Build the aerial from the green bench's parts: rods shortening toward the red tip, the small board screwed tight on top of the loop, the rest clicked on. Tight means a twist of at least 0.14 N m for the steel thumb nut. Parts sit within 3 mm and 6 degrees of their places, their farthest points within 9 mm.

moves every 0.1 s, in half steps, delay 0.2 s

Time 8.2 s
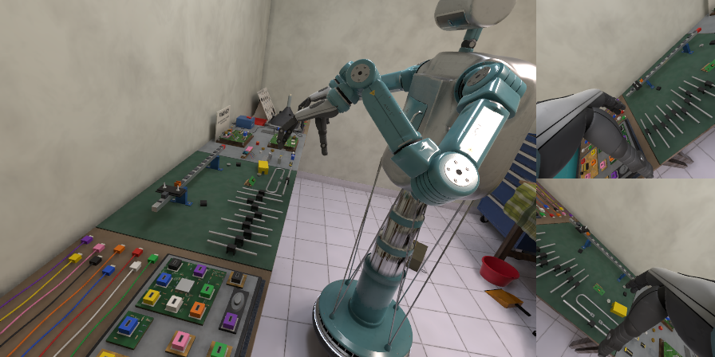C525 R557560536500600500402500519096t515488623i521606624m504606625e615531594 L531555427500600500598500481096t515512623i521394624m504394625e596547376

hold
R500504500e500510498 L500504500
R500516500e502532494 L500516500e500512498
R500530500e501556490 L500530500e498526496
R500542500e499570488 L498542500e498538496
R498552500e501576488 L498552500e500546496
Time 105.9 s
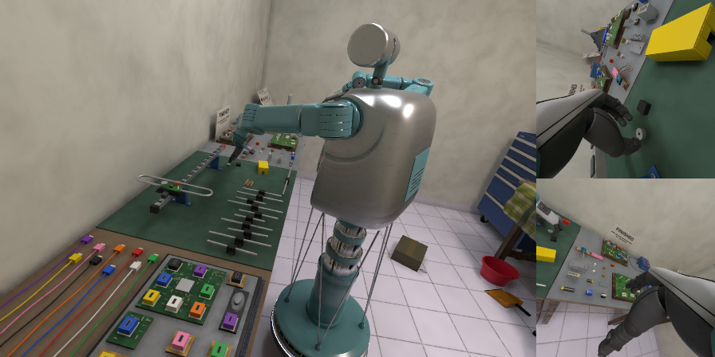C525 R594569618500600500426500567096t515488623i521606624m504606625e682521583 L473635580458590509480501402032t515477624i524430625m506430625e497558489

hold
hold
L492512499499500498500
L486524500
L486530500
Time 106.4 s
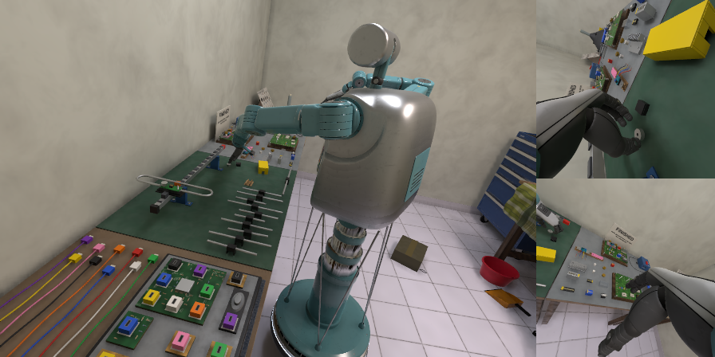C525 R594569618500600500426500567096t515488623i521606624m504606625e682521583 L473636580458590510479501402032t515477624i524430625m506430625e497558489

L488526504
L491516501498500501500
hold
hold
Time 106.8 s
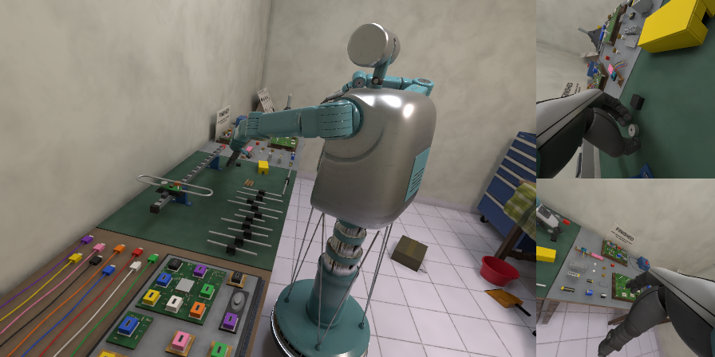C525 R594569618500600500426500567096t515488623i521606624m504606625e682521583 L470641580459591509479500402032t515477624i524430625m506430625e502564491

L499504498t500498500i500502500m500502500
Lt500496500i500504500m500504500
Lm500504500
Lt500496500i500504500m500504500
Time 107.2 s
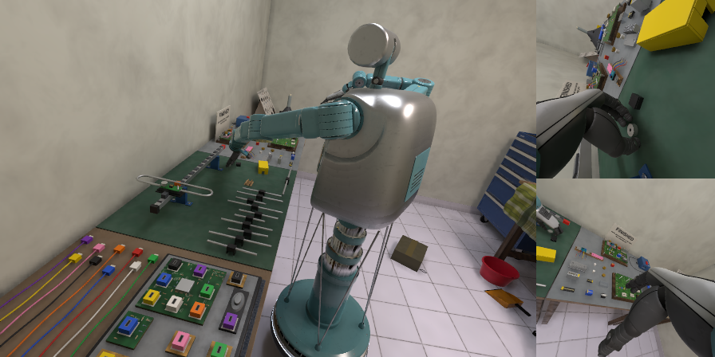C525 R594569618500600500426500567096t515488623i521606624m504606625e682521583 L470641580459591509479500402031t515476624i524430625m506431625e503565492

Lt500497500i500505500m500504500
Lt500497500i500505500m500504500
Lt500497500i500506499m500504500
Lt500497500i500507499m500504500
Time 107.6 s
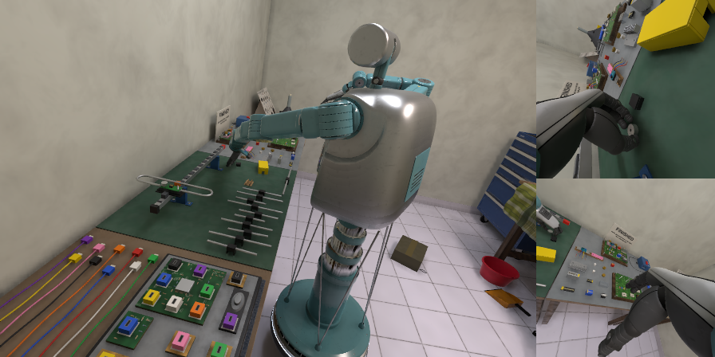C525 R594569618500600500426500567096t515488623i521606624m504606625e682521583 L470641580459591509479500402021t516471624i524433626m506437625e503565492

Lt500497500i500506500m500504500
Lt499501500m500499500
Lt499500500i500501500m500501500
Lt500494499i499503499m500503499
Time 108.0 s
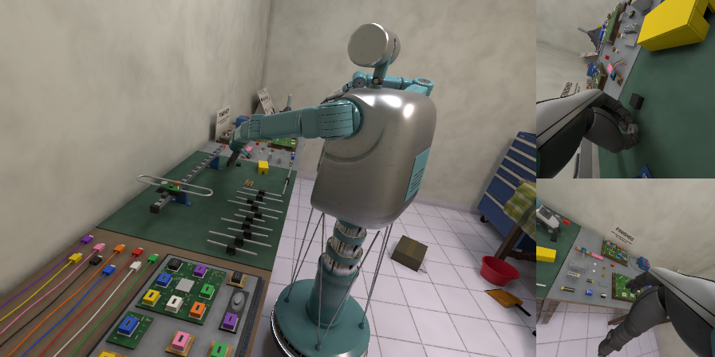C525 R594569618500600500426500567096t515488623i521606624m504606625e682521583 L470641580459591509479500402017t516470624i524437626m506440625e503565492

Lt501487497i499506498m500506498
Lt502484495i499508497m500507497
L498502497i499508497
L497490492t502486496i499510497m499508497
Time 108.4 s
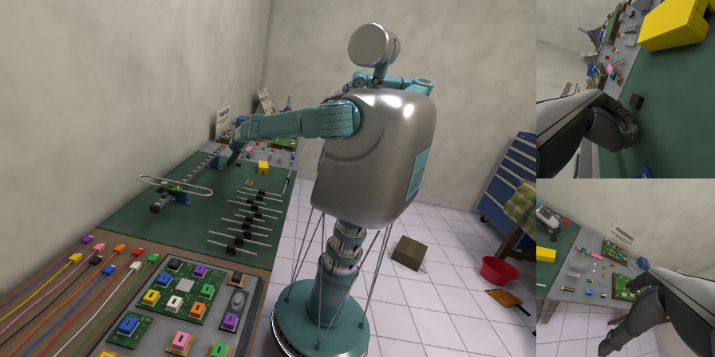C525 R594569618500600500426500567096t515488623i521606624m504606625e682521583 L470641580459591509479500402013t515467624i524438626m506441625e503565492

L496474481
L487464453t502489497i498509497m500506498
L482466425t502491497m500503498e420450420
L475468405t502490497i498510497m500502499
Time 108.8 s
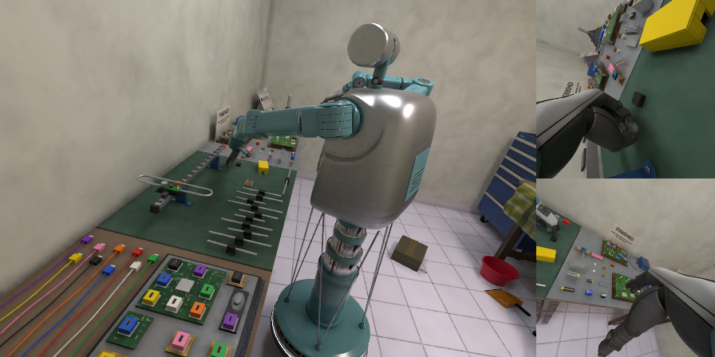C525 R594569618500600500426500567096t515488623i521606624m504606625e682521583 L468637576458590508479499402010t515466624i525437626m506445624e495559487

L473464399t501488496i498511497
L472462397t501487496m500503499
L473464395i498512496
L473464395t502487496i498513496m500504498
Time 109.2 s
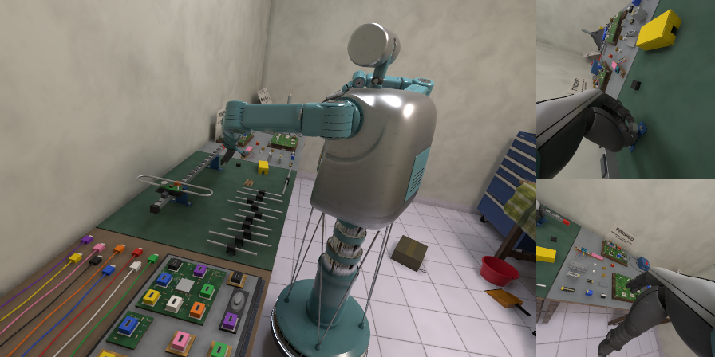C525 R594569618500600500426500567096t515488623i521606624m504606625e682521583 L463630556458590509479500402010t515466623i524437626m506444624e481551465

L473464395
L471464396
L471464396499500498500e493458402
L471464396e501456404
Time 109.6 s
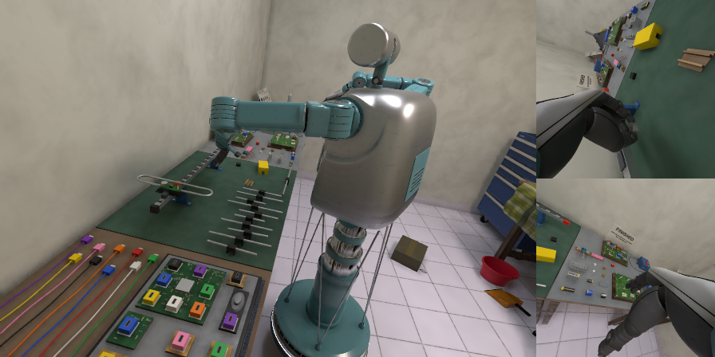C525 R594569618500600500426500567096t515488623i521606624m504606625e682521583 L457622534458590509479500402010t515466624i525438626m506444624e476545443

L471464396e508460407
L471464396
L472466397e525486400
L471466396
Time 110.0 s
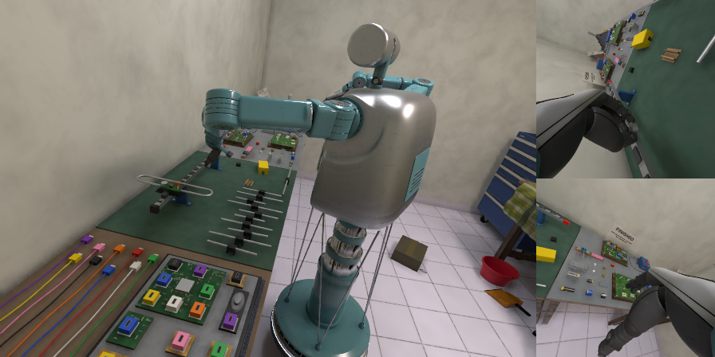C525 R594569618500600500426500567096t515488623i521606624m504606625e682521583 L452615513459591509479500402010t515466624i525438626m506445624e477537423

L472470393
L472478393
L470484394
L469490392
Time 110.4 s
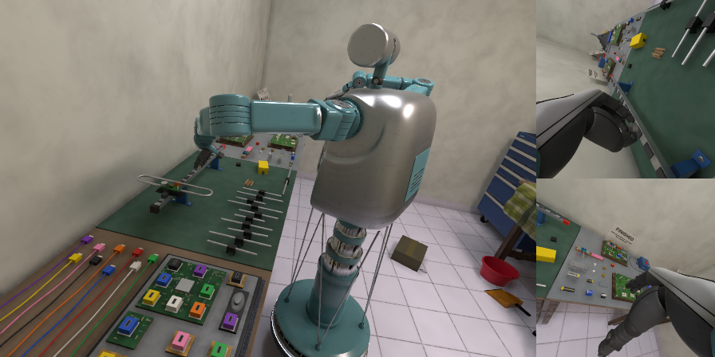C525 R594569618500600500426500567096t515488623i521606624m504606625e682521583 L446608491459591509479500402010t515466624i525438626m506445624e485537403

L472496393t503492498i497511497m500501500
L474500403
L477504418500500500500
L484514445t503490497
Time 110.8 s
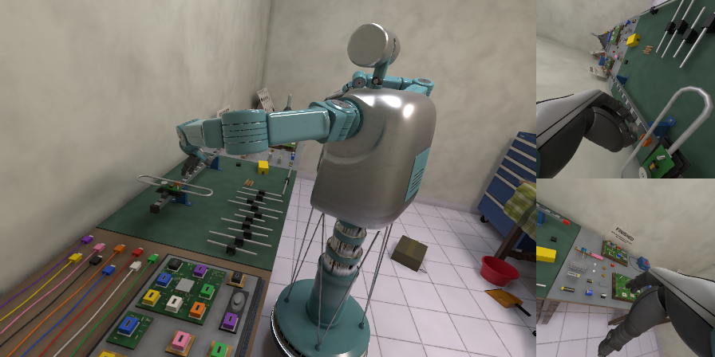C525 R594569618500600500426500567096t515488623i521606624m504606625e682521583 L441607471459591509479500402010t515466624i525438626m506445625e493540392

L492524471
L496518491
hold
hold
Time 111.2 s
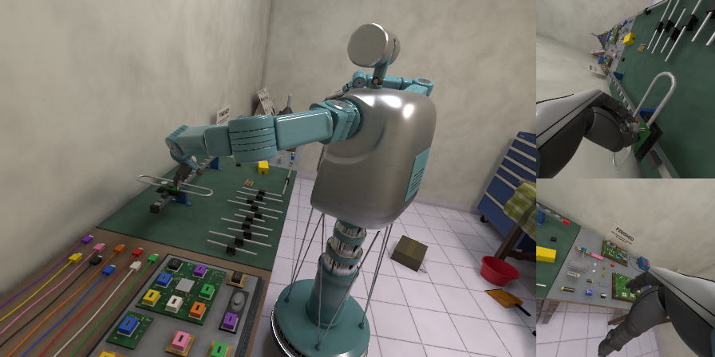C525 R594569618500600500426500567096t515488623i521606624m504606625e682521583 L438610461459591509479500402010t516467624i525438626m506445625e497541387

hold
hold
L503500500507500503500
L502500499511500505500
L500500497515500507500
